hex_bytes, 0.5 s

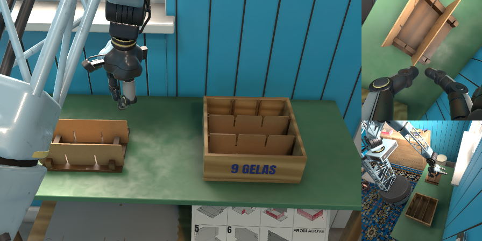R -163 609 825, -17 98 10, -51 -18 84, 12, tips 0 -19 176, 30 126 156, 0 16 178, -30 125 157. Camera 773, 0 64 77, 100 0 0

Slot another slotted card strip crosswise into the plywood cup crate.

A1C92587C83E955C62ECC800800800800800800800800800800800800
